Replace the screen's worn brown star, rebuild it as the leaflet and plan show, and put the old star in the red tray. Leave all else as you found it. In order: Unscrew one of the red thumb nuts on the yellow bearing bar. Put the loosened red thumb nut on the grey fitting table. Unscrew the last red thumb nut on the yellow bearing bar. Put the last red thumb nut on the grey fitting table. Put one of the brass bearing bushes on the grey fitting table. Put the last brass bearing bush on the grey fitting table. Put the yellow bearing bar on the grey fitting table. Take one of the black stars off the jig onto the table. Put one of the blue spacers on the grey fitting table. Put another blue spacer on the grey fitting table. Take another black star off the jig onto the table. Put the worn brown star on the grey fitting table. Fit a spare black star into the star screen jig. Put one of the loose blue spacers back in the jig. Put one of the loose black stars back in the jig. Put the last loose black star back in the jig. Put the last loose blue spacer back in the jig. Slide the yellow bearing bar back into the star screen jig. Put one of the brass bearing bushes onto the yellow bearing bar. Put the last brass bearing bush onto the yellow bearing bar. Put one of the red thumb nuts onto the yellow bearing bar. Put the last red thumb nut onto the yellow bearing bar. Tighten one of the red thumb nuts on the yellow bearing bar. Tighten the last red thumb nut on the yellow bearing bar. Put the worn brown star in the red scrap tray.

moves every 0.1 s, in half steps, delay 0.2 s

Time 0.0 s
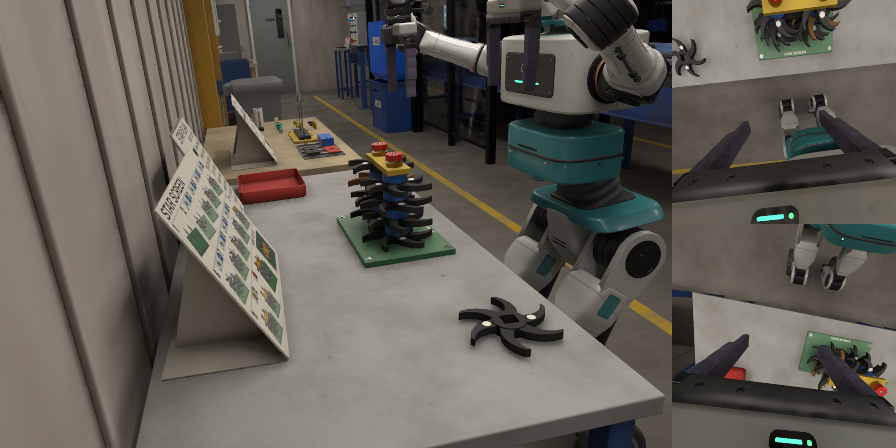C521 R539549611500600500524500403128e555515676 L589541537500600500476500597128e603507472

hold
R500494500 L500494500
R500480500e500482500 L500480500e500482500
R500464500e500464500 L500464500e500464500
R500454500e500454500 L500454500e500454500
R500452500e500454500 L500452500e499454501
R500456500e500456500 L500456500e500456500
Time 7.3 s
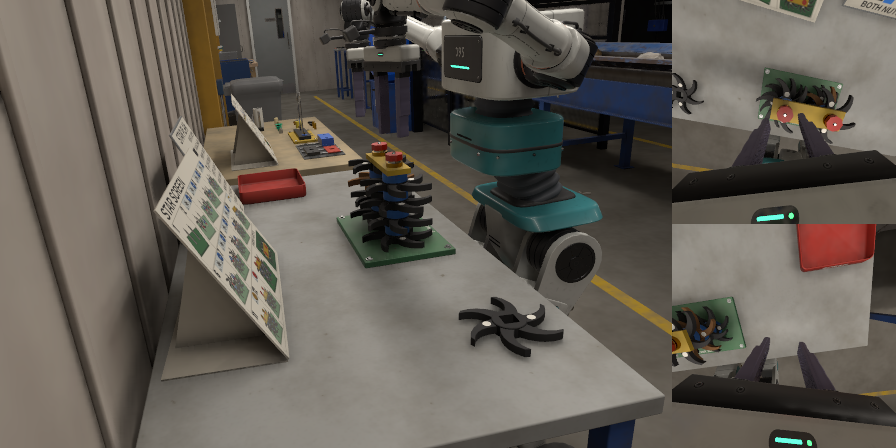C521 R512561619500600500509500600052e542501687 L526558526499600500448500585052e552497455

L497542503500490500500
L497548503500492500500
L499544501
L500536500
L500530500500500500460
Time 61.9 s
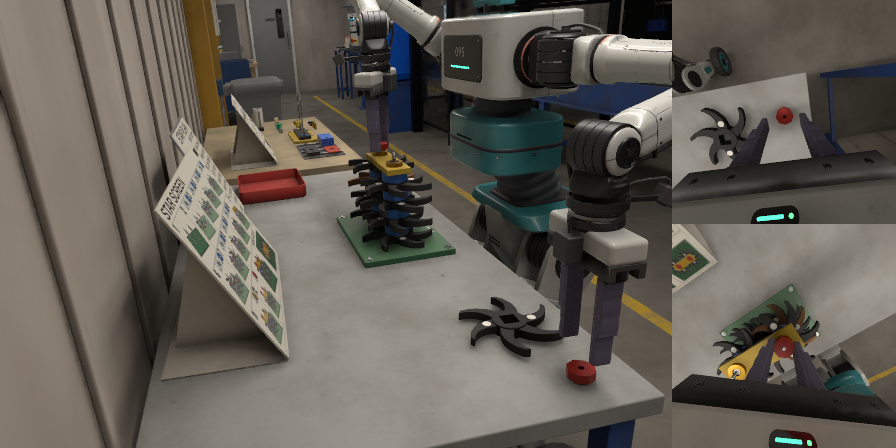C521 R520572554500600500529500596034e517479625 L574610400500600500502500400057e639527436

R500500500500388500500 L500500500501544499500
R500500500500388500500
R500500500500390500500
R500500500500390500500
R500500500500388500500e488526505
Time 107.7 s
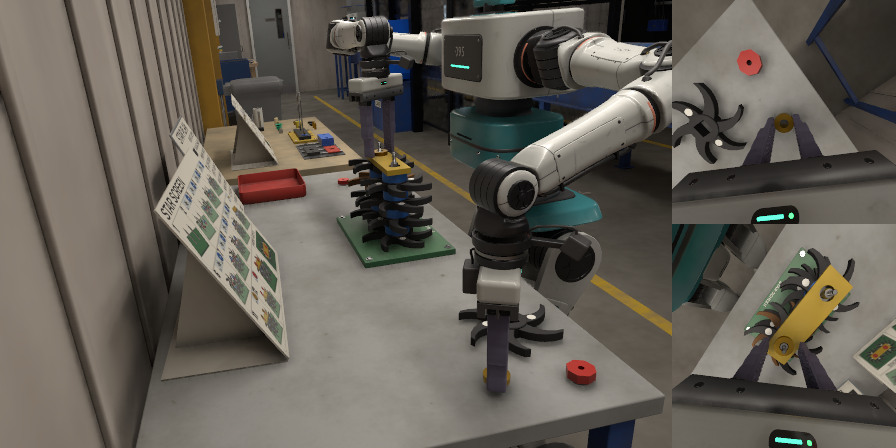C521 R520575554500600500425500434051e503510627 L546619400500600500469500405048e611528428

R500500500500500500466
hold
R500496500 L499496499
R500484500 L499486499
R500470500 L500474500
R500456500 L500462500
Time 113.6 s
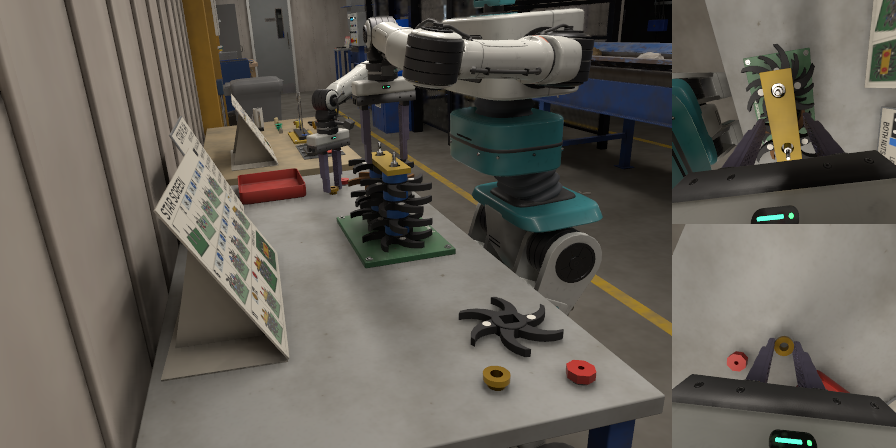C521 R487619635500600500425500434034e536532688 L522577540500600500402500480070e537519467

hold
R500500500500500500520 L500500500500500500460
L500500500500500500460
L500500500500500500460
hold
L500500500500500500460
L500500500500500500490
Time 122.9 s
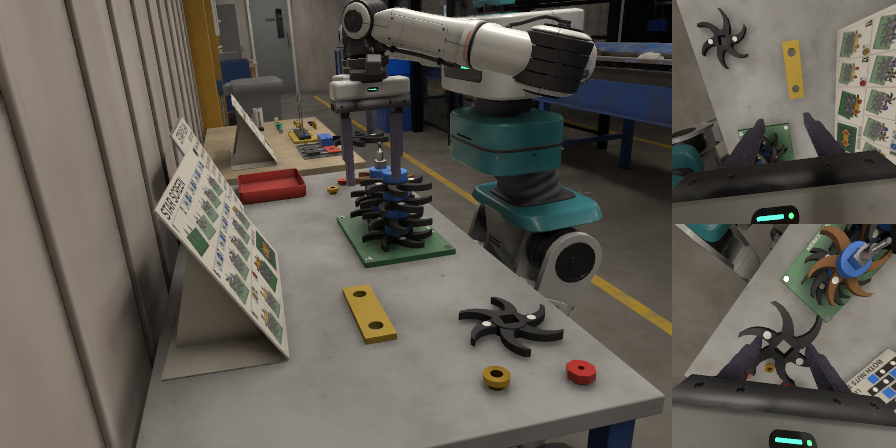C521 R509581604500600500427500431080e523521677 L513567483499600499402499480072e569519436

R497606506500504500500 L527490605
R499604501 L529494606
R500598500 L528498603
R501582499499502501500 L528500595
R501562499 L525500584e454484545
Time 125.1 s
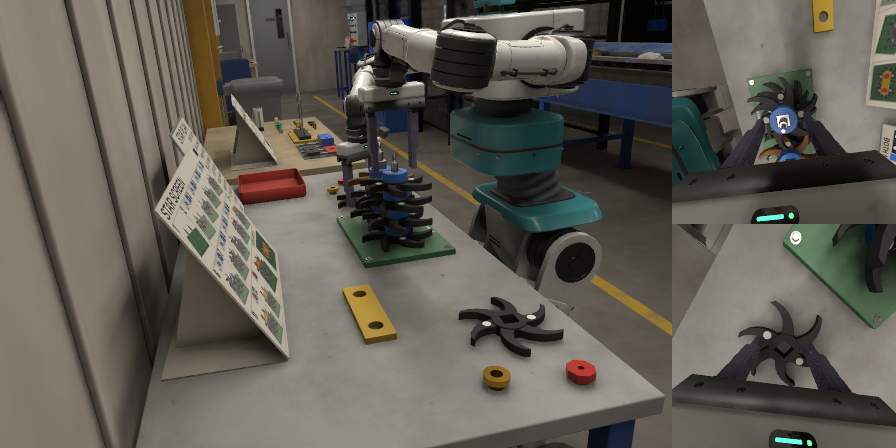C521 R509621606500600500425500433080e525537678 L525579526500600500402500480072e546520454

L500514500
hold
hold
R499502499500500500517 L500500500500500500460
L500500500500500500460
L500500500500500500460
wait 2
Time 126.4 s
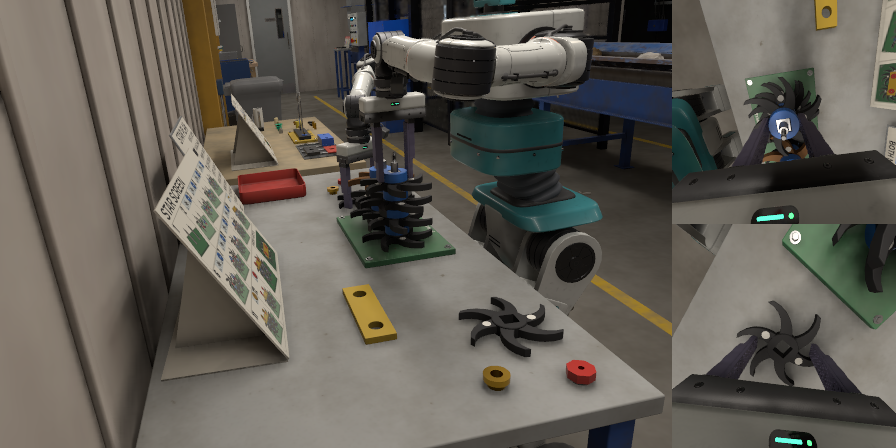C521 R509621606500600500425500433097e525536678 L525582526500600500402500480052e546521454

R500456500 L499446499
R500462500 L500444500
R500474500 L501448501
R500488500 L501460501
L500474500
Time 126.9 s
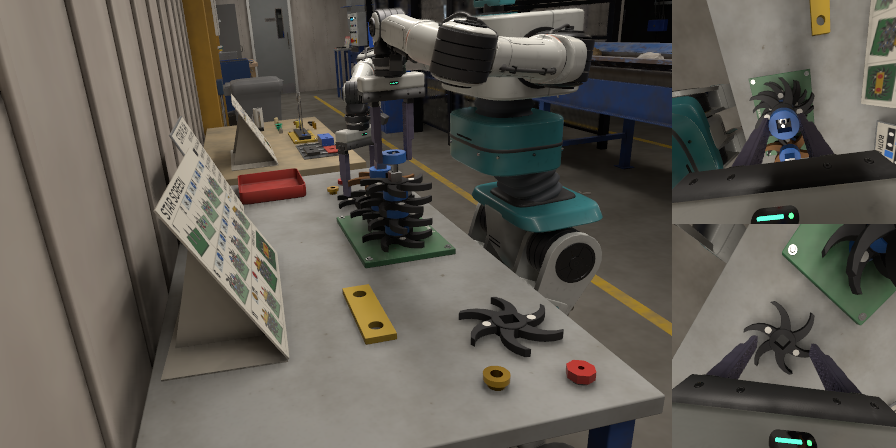C521 R509611606500600500425500433097e525532679 L525569526499600500402499480052e546514455

L500488500
hold
L500500500
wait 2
R500476500500504500475 L500500473
R500450500500508500500 L500500443e539502460
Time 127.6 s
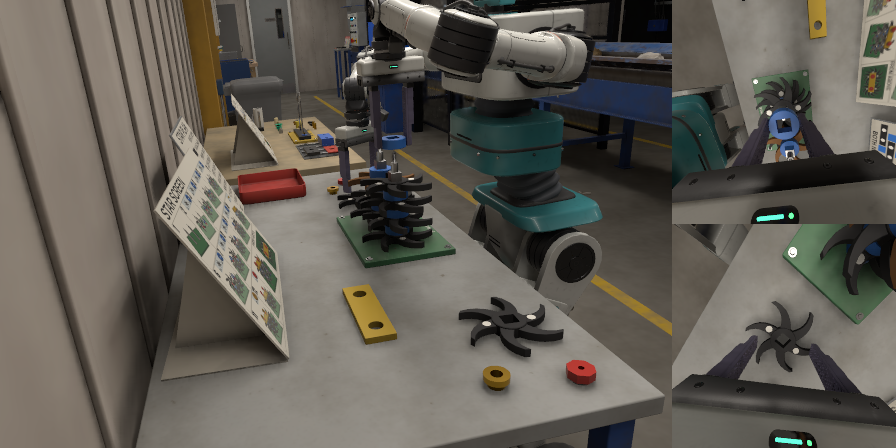C521 R509610606500600500425500433097e525532679 L525565526500600500402500480052e546513455

R501426496500512500500 L500500416
R502410491500516500500 L500500398
R503404481501518499500 L501500391
R505404470501518499500 L501500388
R509410457501520499500e465456458 L499500390
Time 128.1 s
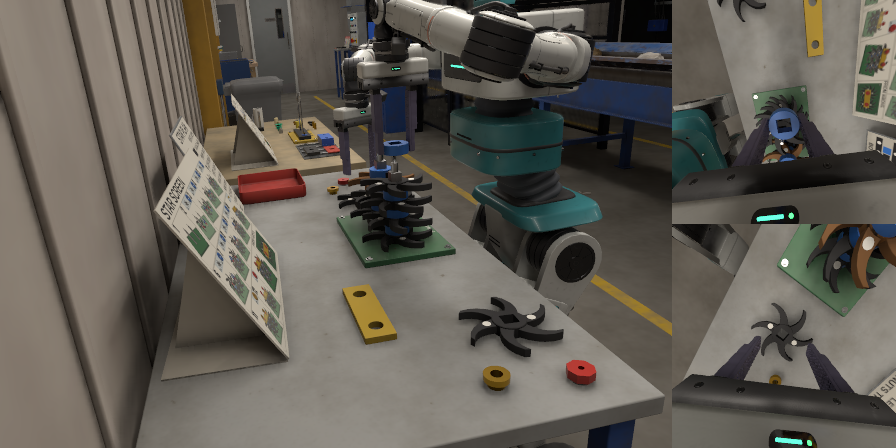C521 R509590604500600500418499443072e524524678 L525565503500600501402500480052e563516440

R511420446500520500500e462452447 L499500390
R513432431500522500500 L499500390
R515444420500522500500 L499500390
R518460411500520500500 L499502390
R520472405500518500500 L499506390
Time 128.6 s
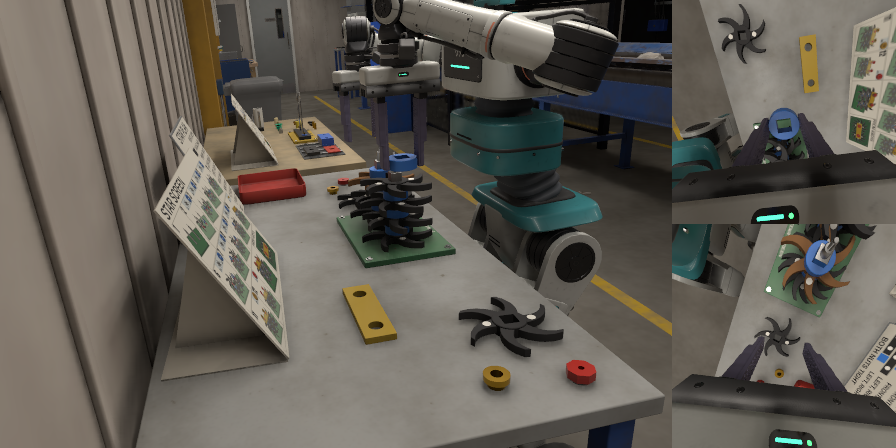C521 R512570590499600500409499459072e513513662 L525565476500600501402500480052e583520431

R520484403499516499500 L500512392
R520492403499516499500e478474405 L500518392
R518498414499514499500 L500528395
R514500427499512501500 L499540400
R510500447499508501500 L498554407
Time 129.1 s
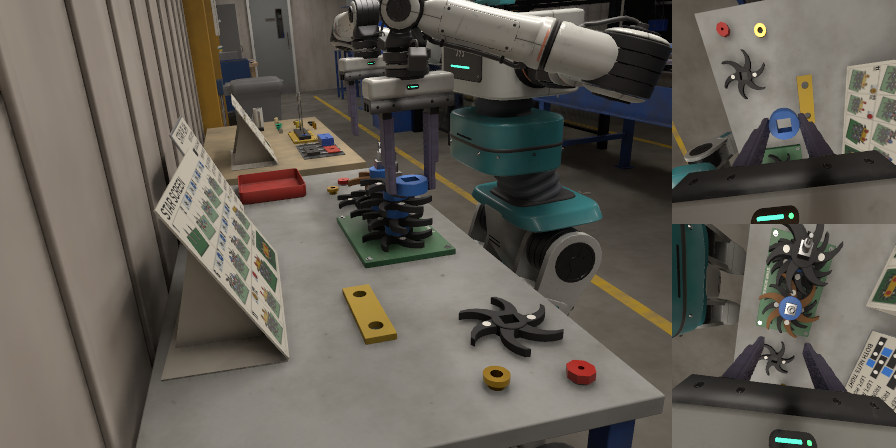C521 R517565565500600501403500474072e505505636 L525568446500600501402500480052e596523428

R507500466497504500500 L499564414
R503500484497502500500 L499578426
L498588439
R500500500500500500500 L499598453
L497602465e499510499
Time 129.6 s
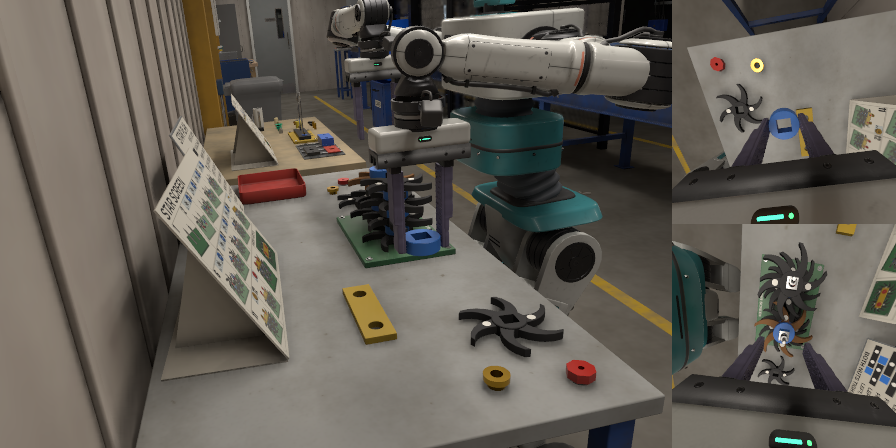C521 R520565554500600500402500480072e505504627 L525588421500600500402500480052e600527428

L497604479e492510500
L497598489
R500500500 L498586496
L500566500
L499544501
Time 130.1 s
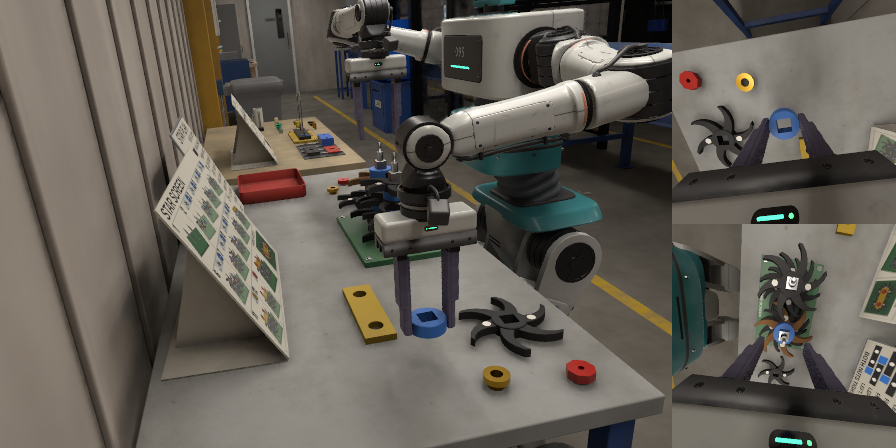C521 R520565554500600500402500480072e505504627 L525612415500600500402500480052e597531428

L499528501
L499514501
hold
hold
R500518500
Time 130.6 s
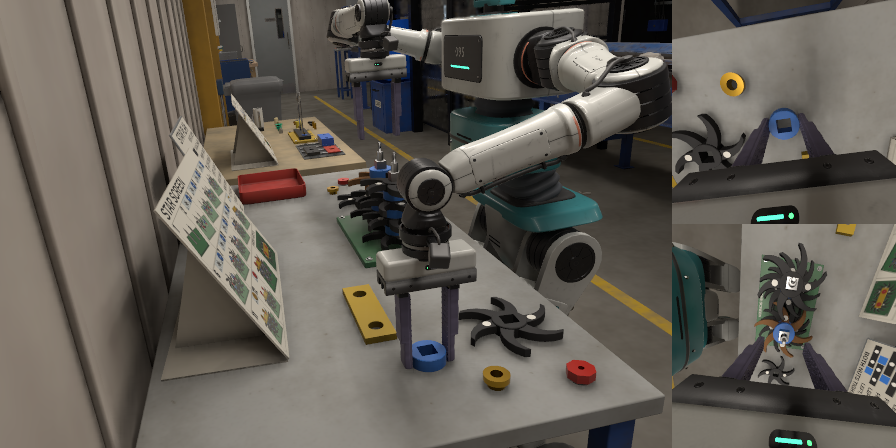C521 R520565554500600500402500480072e505504627 L525621415499600500402499480052e596532429

R500538500
R500552500
R500556500
R499554499
R500550500
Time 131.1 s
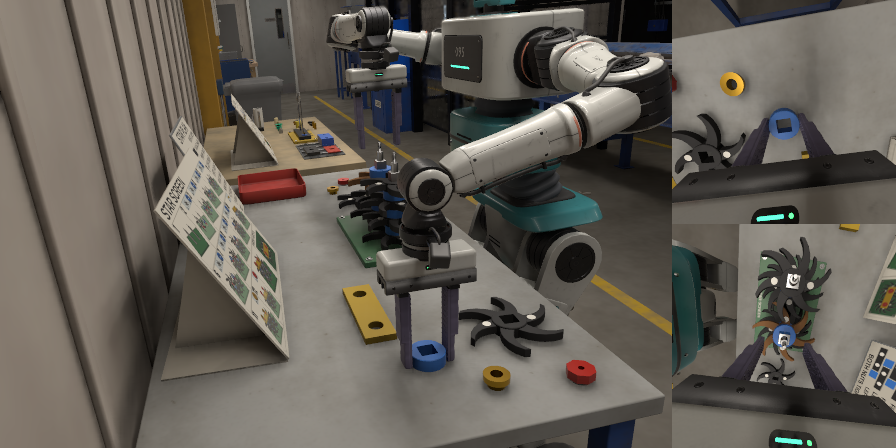C521 R520573554500600500402500480072e503510627 L525621415499600500402499480052e596532429

R500542500
R500534500
R500528500
R500524500
R500514500
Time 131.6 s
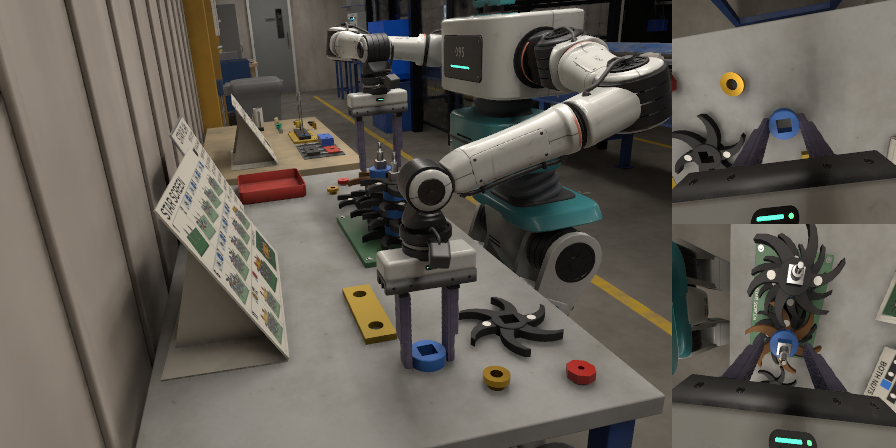C521 R520585554500600500402500480072e502515627 L525621415499600500402499480052e596532429

hold
hold
R500500500500500500460 L500502500501500499519
R500500500500500500460
R500500500500500500460
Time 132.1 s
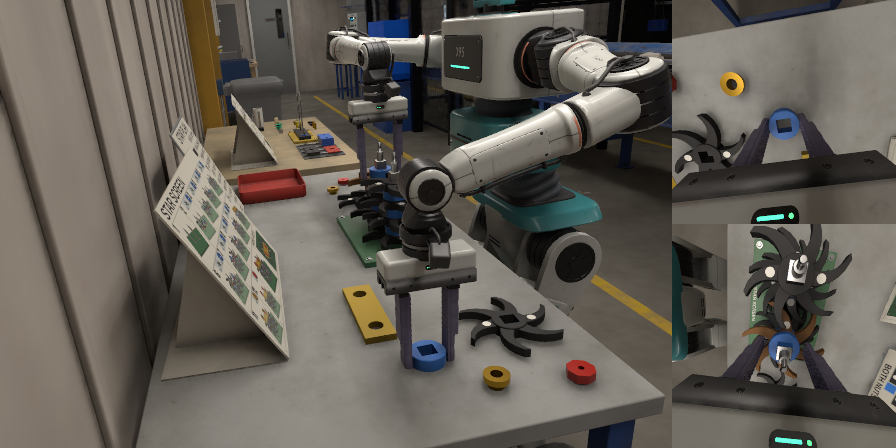C521 R520588554500600500402500480072e502516627 L525621415500600500402500480052e596532429

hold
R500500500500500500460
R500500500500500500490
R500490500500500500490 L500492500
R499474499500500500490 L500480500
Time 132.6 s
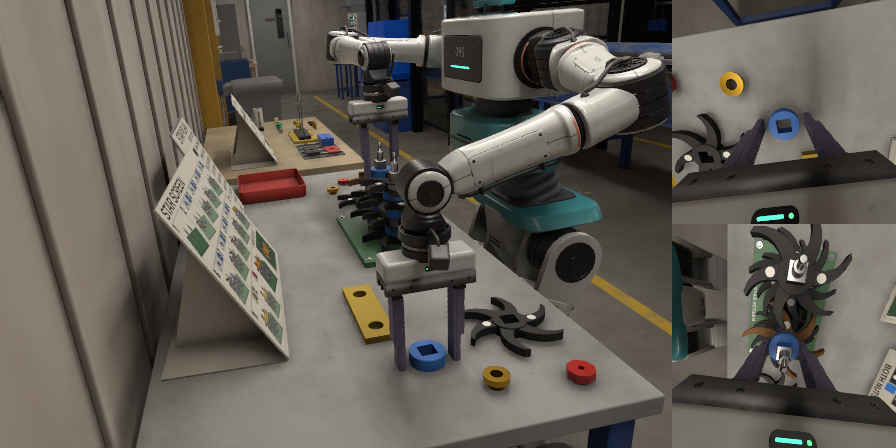C521 R520588554500600500402500480053e502516627 L525621415500600500402500480071e596533429

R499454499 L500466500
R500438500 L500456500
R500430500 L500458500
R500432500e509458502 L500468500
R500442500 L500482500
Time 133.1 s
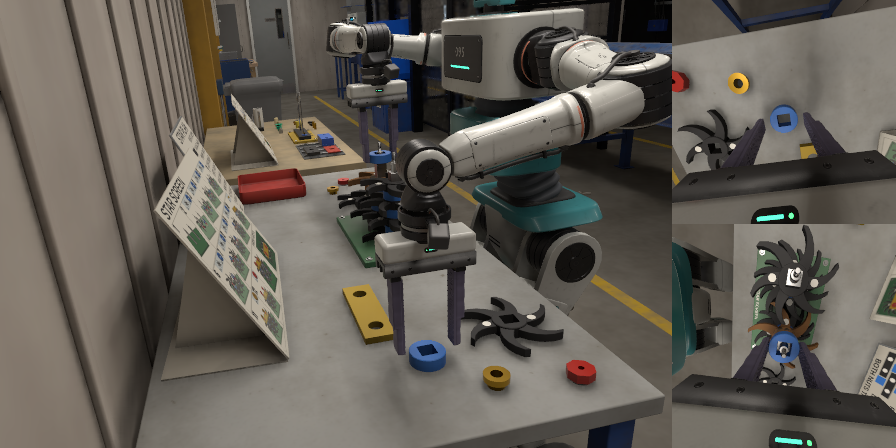C521 R519574554500600500402500480054e503510627 L525613416500600500402500480071e598531428

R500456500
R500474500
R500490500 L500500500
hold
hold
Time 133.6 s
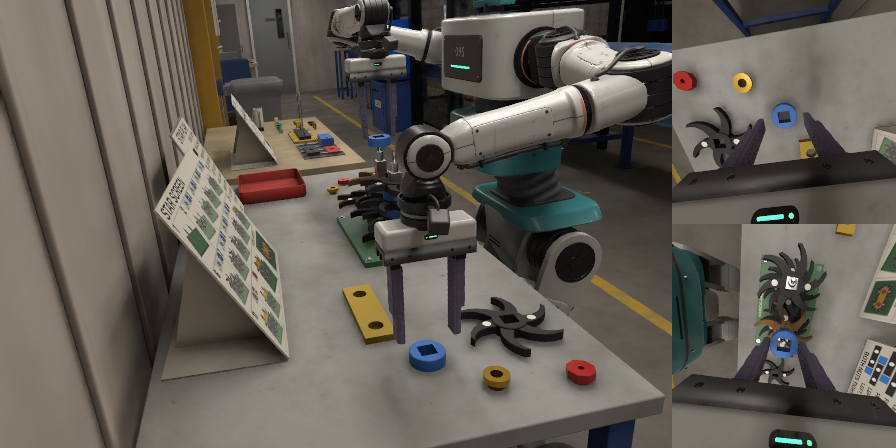C521 R519564554500600500402500480052e505504627 L525610415500600500402500480071e598530428

R499486513 L500474500500502500526
R499472531 L500446503500504500500
R499478567 L499420513500508500500
R497492596 L500404521500510500500
R495500611 L501400535500510500500
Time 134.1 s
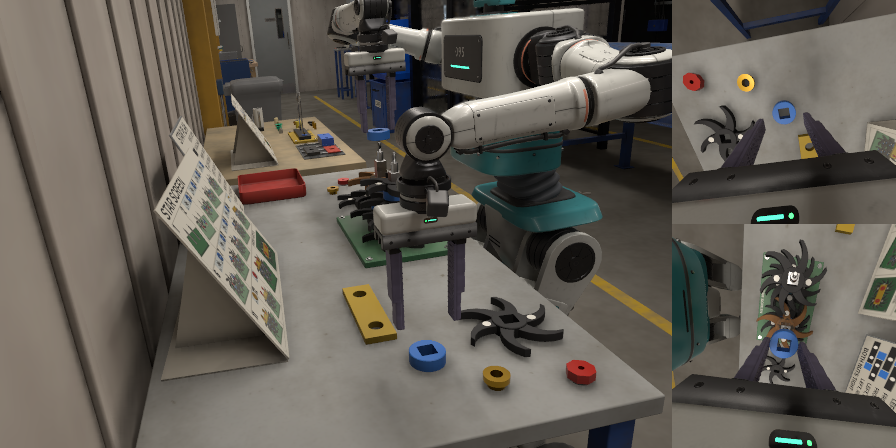C521 R519561561499600500402499480052e506503635 L525600417500600500401500483082e599528428

R495500614 L500406548500510500500
R496500612 L501416562500512500500
R496500612e554520607 L500426575501512499500
R498500613e565520604 L501438586500512497500
R496500612e573524598 L500450594500512497500
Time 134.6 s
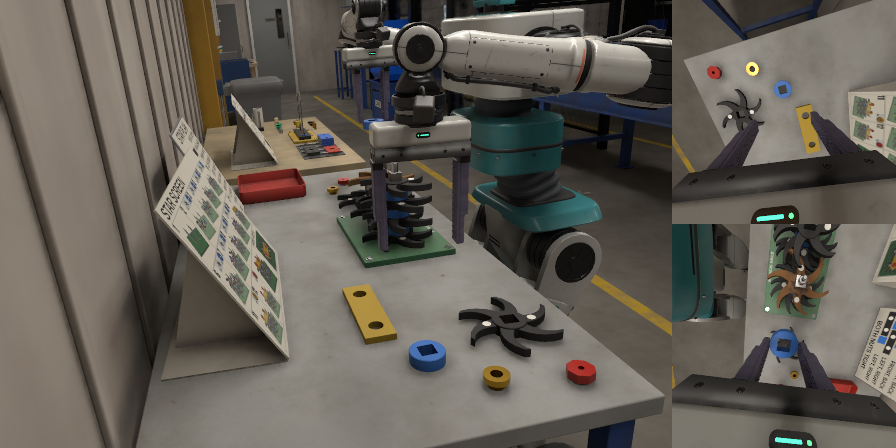C521 R518560592499600499402499480052e516509666 L525575431499600500400499494097e599525428

R496500612 L499462601501512499500
R496500612 L502474603503510500500e468484506
R496500612 L502482606503510500500
R496500612 L500488608501510499500
R495500614 L498496608501510499500
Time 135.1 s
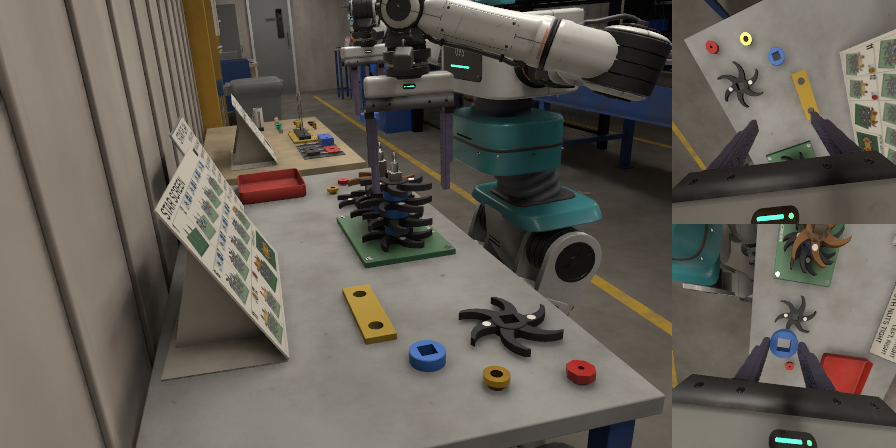C521 R517560625500600499402500480052e540517690 L525565461500600499400500505097e591521429

R495508605 L498498608503508500500
R497544570 L500500608503508500500
R499584531 L500500608500508500500e429484528
R498606509 L500502608500510500500e427482534
R497610503 L500502608503510500500e426482541
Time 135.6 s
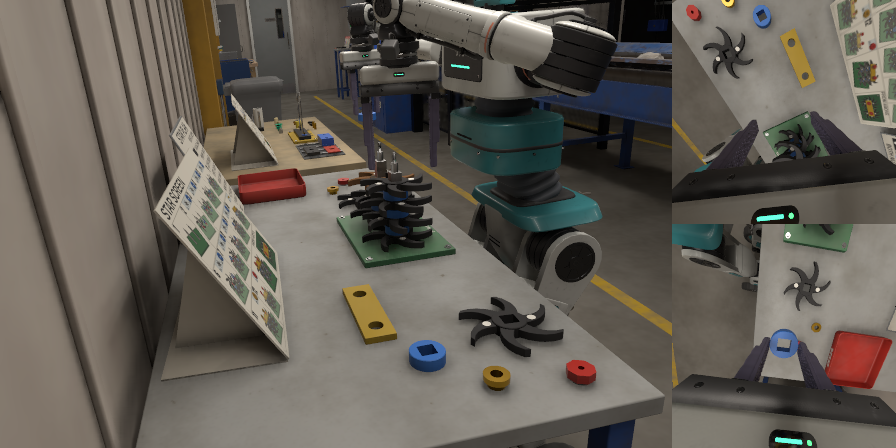C521 R517573644500600500402500480052e562524699 L525565491500600499401500513097e573518435

R499610501 L500500608503508500500
R500610500 L500500605503508500500
R499608499 L498500598503508500500
R499600499 L499500585500506500500
R499584499 L501500562500506500500
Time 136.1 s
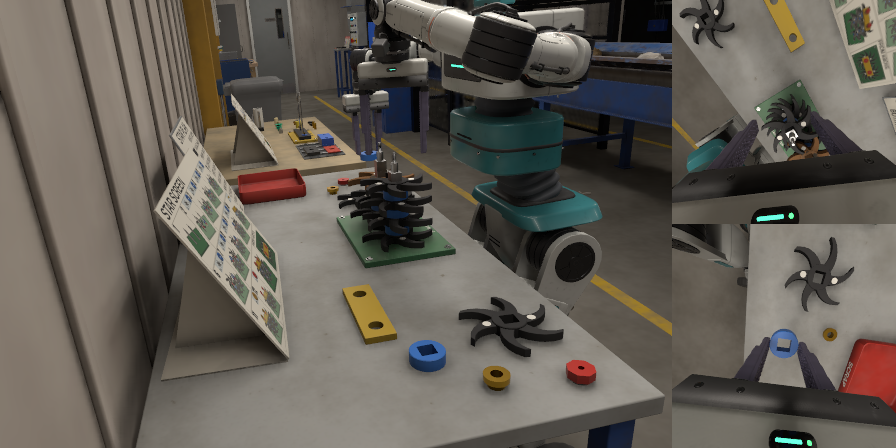C521 R517600644500600501402501480052e565525700 L525565516500600500402500520097e552514448

R500566500 L499500540
R500546500 L500500518
R499528499
R500514500
R500504500
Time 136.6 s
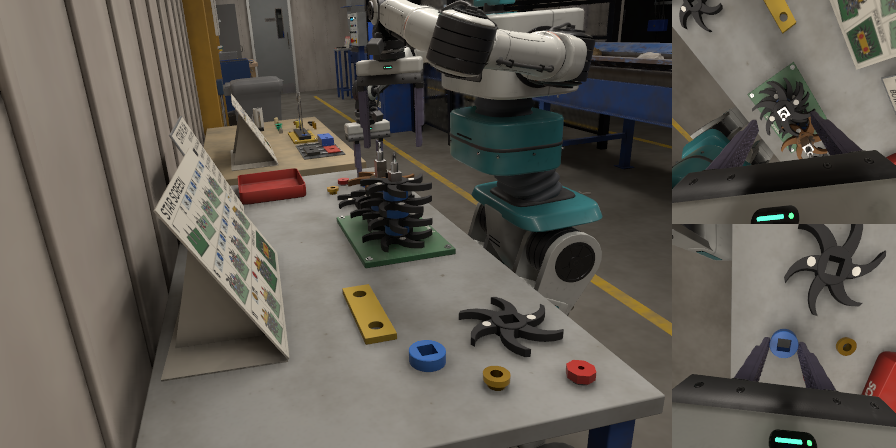C521 R516617644500600500402500480052e562527699 L525565526500600499403500523097e546513456

hold
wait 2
L500518500500498500500
L500538500500496500500
L501552499
L500554500
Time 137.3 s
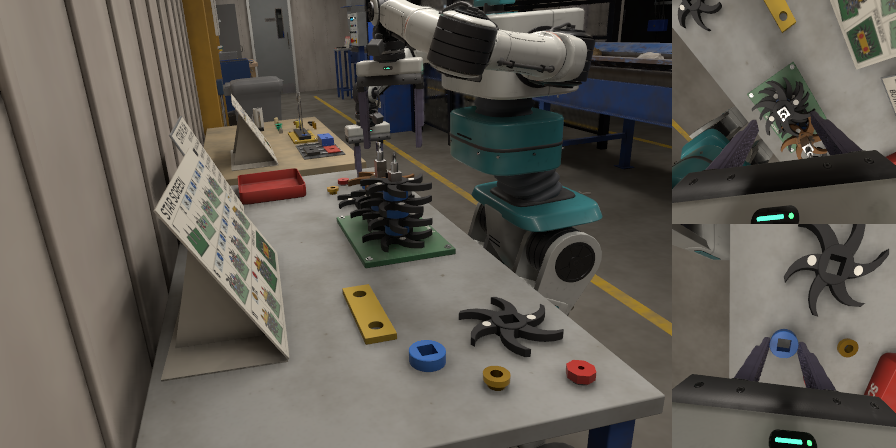C521 R516617644500600500402500480052e562527699 L525567526500600500402500522097e546515455

L500554500
L500550500
L500542500
L500534500
L500528500500502500500
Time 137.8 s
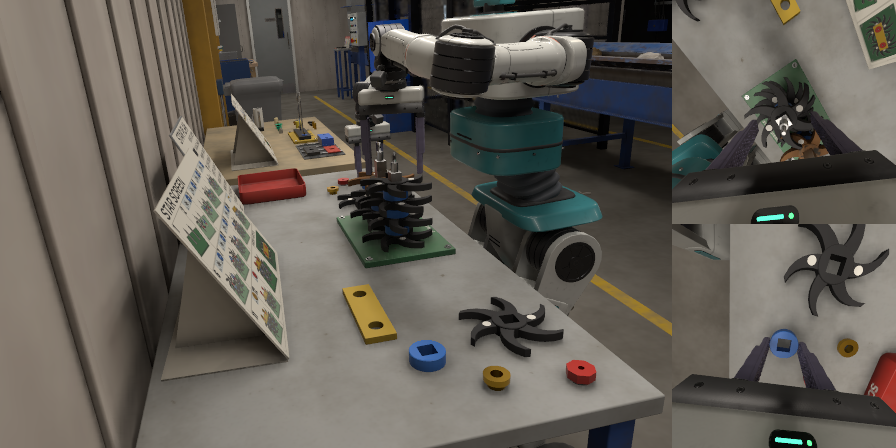C521 R516617644500600500402500480052e562527699 L525582526500600500402500521097e546522454

L500522500
L500514500500502500500
Le501498499
hold
R500500500500500500520 L500498500500500500460
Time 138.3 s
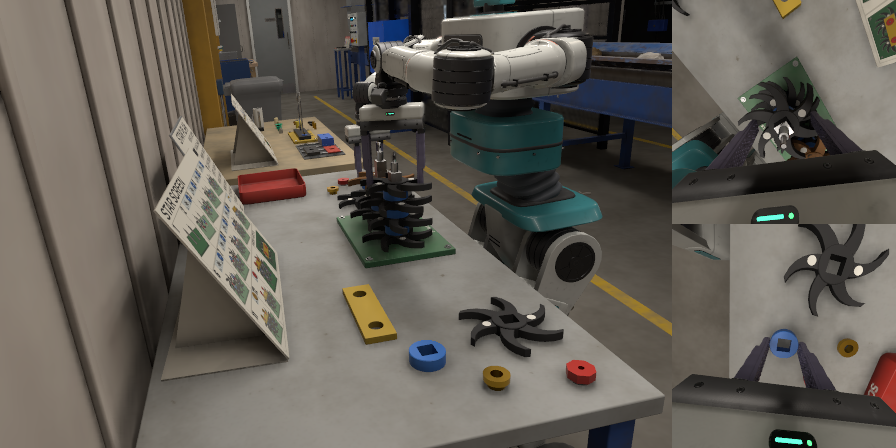C521 R516617644500600500402500480052e562527699 L525588526500600500403500523097e546525454

L500500500500500500460
L500500500500500500460
L500500500500500500460
L500496500500500500490
R500488500 L500482500500500500490
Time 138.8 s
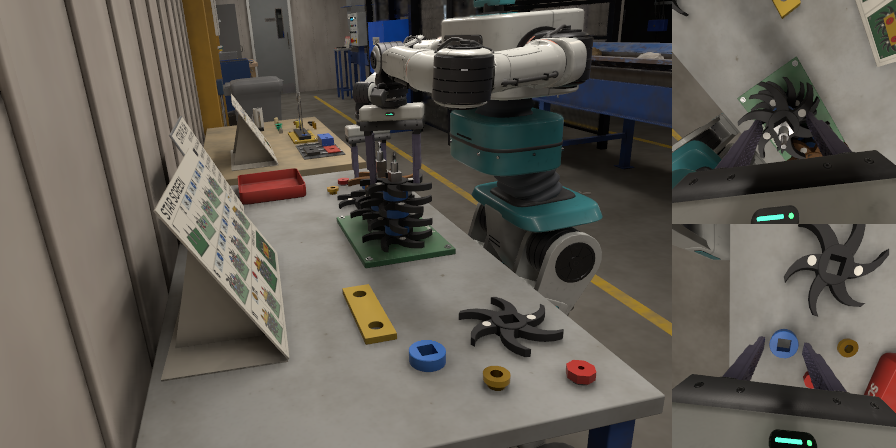C521 R516617644500600500402500480072e562527699 L525587526500600500403500523080e546525454

R500474500 L500464500500500500490
R500460500 L499444499
R500454500 L499434499
R500462500 L499430499
R500476500 L500432500
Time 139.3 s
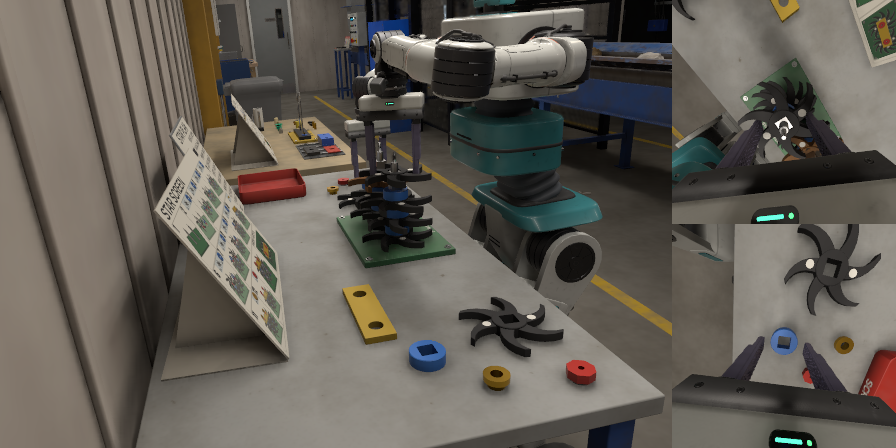C521 R516610644500600500402500480072e564526700 L525578526500600500403500523080e546519454

R500488500 L501446501
L501464501
L500482500
hold
hold
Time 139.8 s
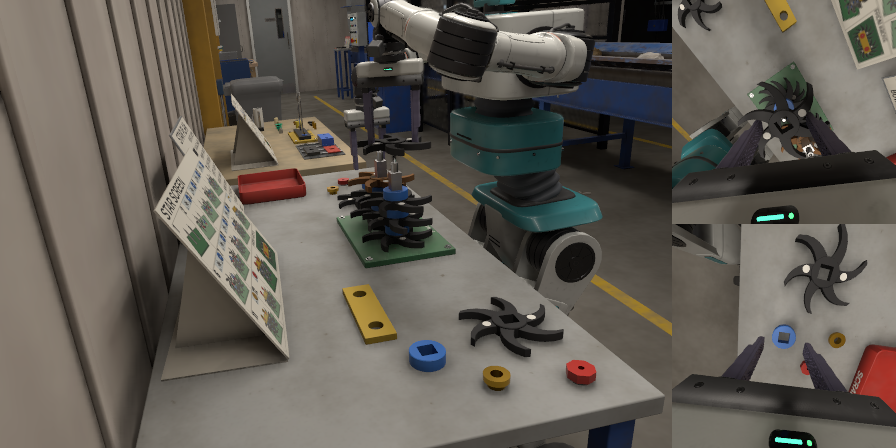C521 R516606644500600500402500480072e565526700 L525564526500600500403500523080e546513456

R500476500500500500525 L506500476e520498478
R501448496 L511500446e543500455
R501420484500498500500 L517500418
R500406473 L521500401
R500404457500496500500 L522502394
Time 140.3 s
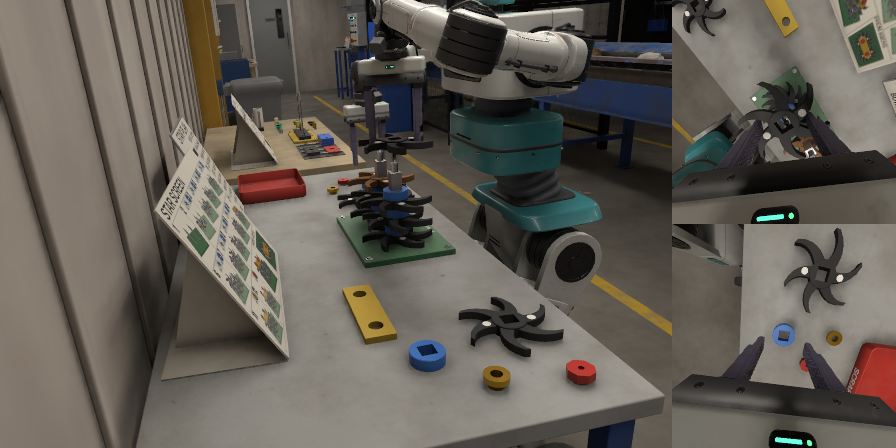C521 R517595642500600500402500479083e565525700 L527564516500600500403500523080e554514447

R502410443 L522506394
R503422430501498499500 L521518395
R502436416500498497500e401470457 L520532400
R502450405499496499500e398460446 L518554411
R503458401e399460433 L516572425
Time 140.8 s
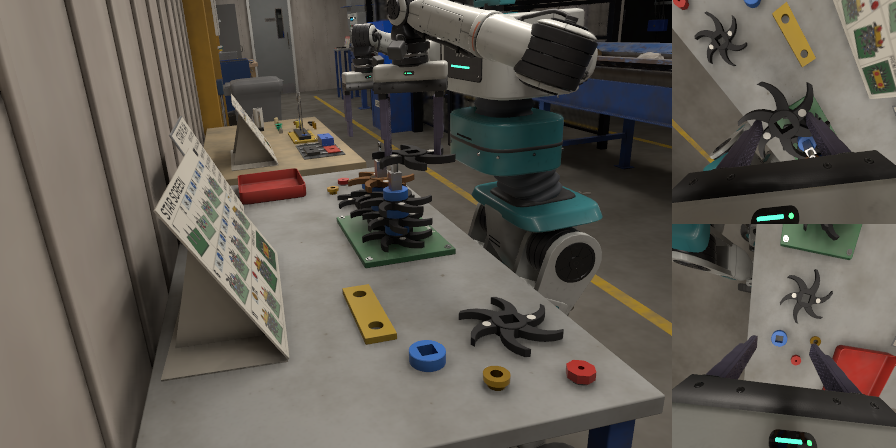C521 R517574629499600500403500477097e546522694 L533567490500600500403500523080e580521432

R504470396500498500500e401462422 L511588448
R503480395499498499500e410462412 L507598466
R504488394499498499500 L503604481
R504494394499498499500 L503606494
R502498392497496500500 L500604500
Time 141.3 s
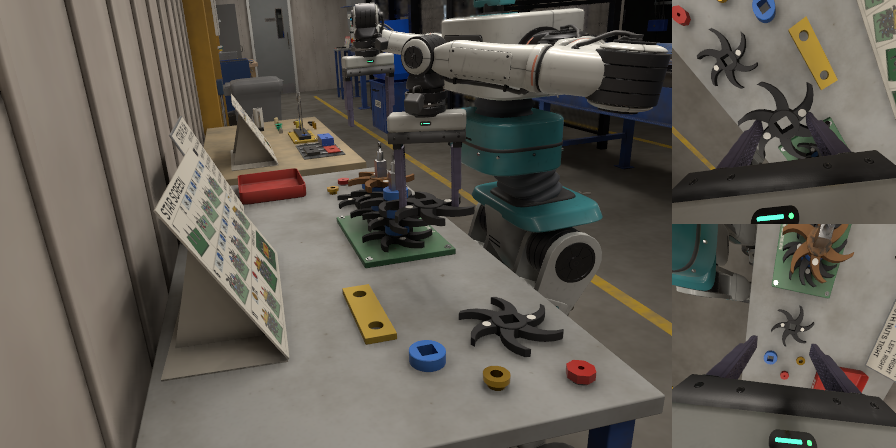C521 R518565601500600501403500475097e520511671 L536590474501600500403501523080e595528429

R502500392 L499598501
R504500394 L499582501
R504500394499498501500e470480395 L500564500
R503500404 L501542501
R502500416497498500500 L501526501
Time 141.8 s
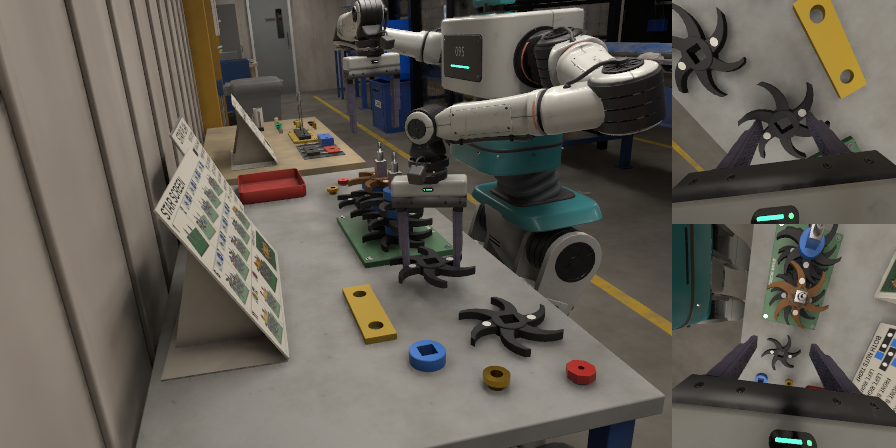C521 R519565572500600501404500473097e506506642 L536616474500600500403501523080e594534429

R501500439 L499512501
R499500462
R499500480 L500502500
hold
hold
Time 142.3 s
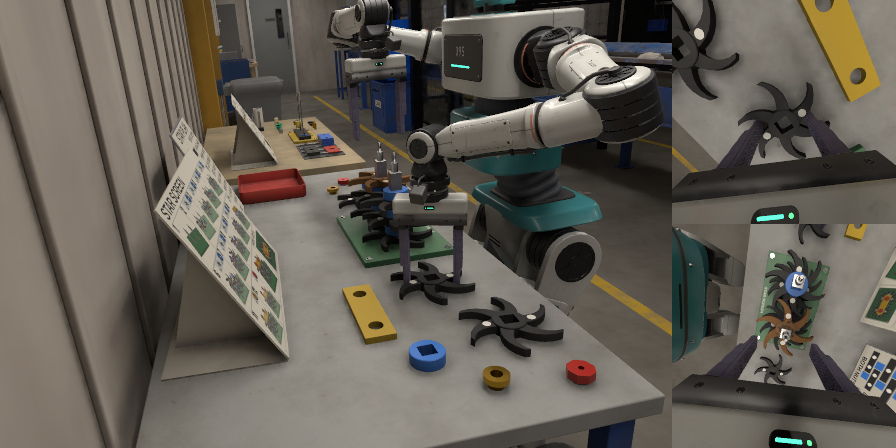C521 R520565554500600500404500472097e504505627 L536621474500600500403500523080e594535429

hold
hold
hold
hold
R500522500500498500500
R499546499500496500500
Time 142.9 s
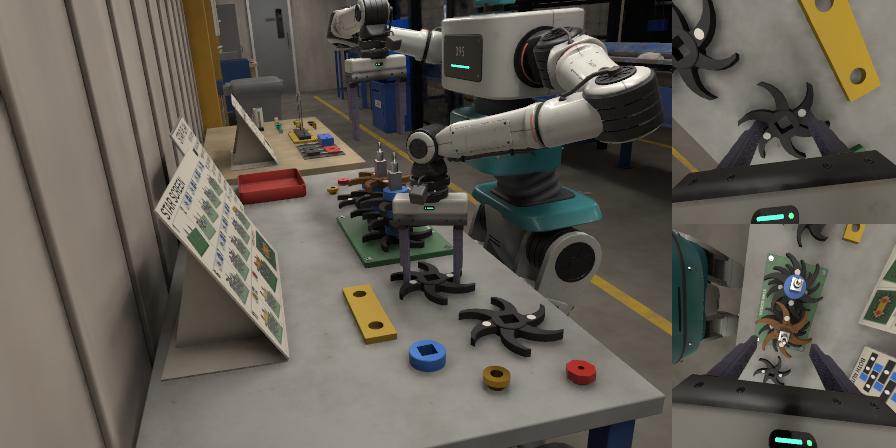C521 R520565554500600500404500472097e504505627 L536621474500600500403500523080e594535429

R499560499
R499566499500498500500
R500568500
R500564500
R499552501
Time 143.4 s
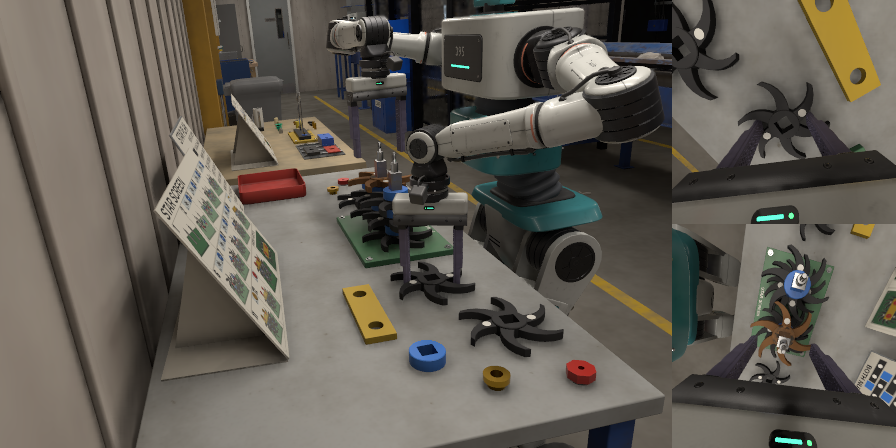C521 R519579554500600500405500469097e503513627 L536621474500600500403500523080e594535429

R500542500
R500534500500502500500
R500528500
R499516499500502500500
R500506500
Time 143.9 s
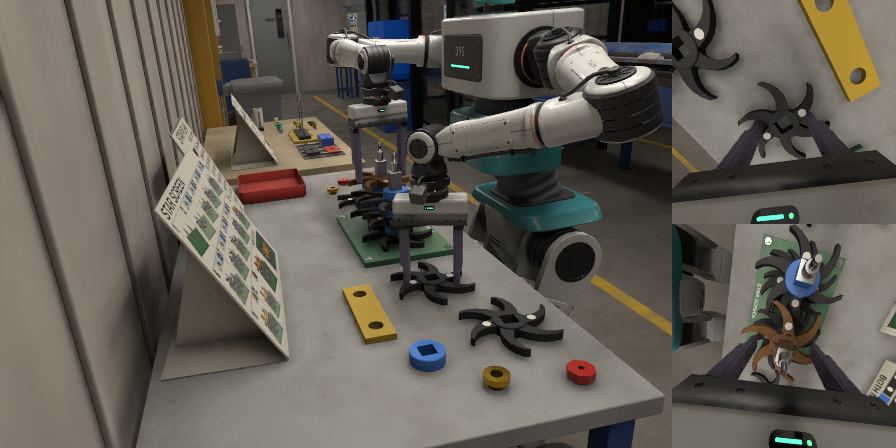C521 R519592554500600500405500470097e502519627 L536621474500600500403500523080e594535429

hold
R500500500500500500460 L500502500500500500517
R499500499500500500460
R499500499500500500460
hold
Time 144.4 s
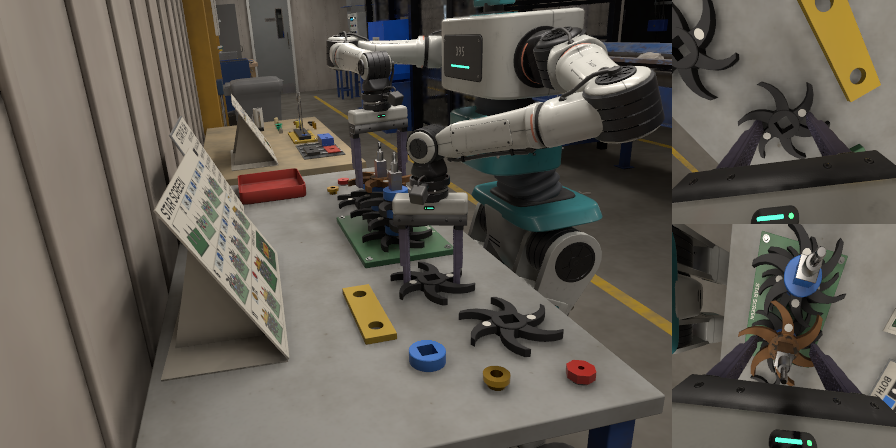C521 R519593554500600500404500471089e502520627 L536621474500600500403500523080e594535429

R500500500500500500460
R500500500500500500490
R499496501500500500490 L500498500
R499484501500500500490 L500486500
R500468500e503474500 L500474500
R500450500 L500462500e505484497
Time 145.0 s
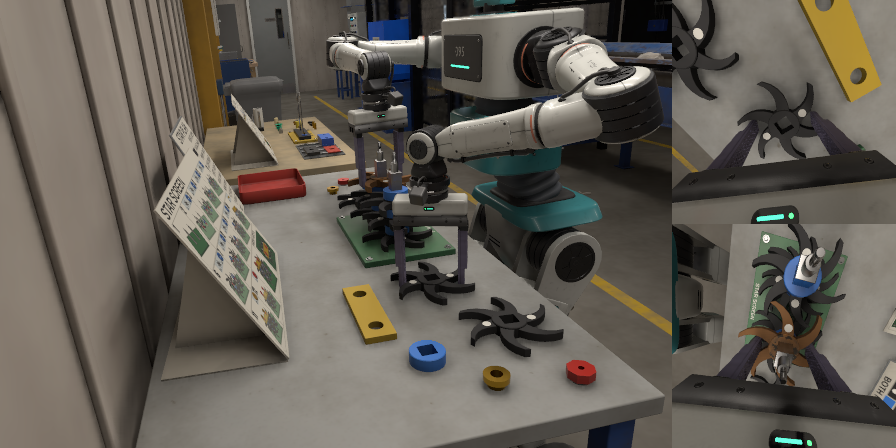C521 R519592554500600500404500471080e502519627 L536621474500600500403500523097e594535429

R500438500 L500454500e505480497
R500434500 L500462500
R500432500 L500476500
R500434500 L500488500
R500440500501500501500
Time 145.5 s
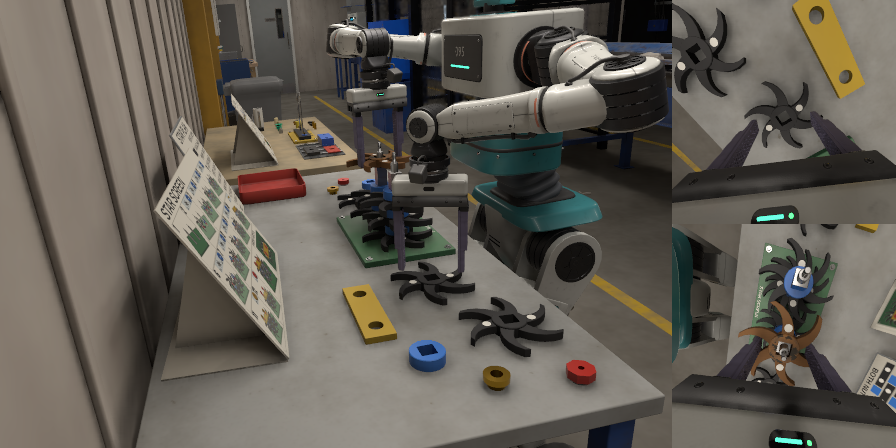C521 R519575554500600500404500471080e503510628 L536611474500600500403500523097e595532429

R500454500
R500470500 L500500500
R500486500
hold
hold
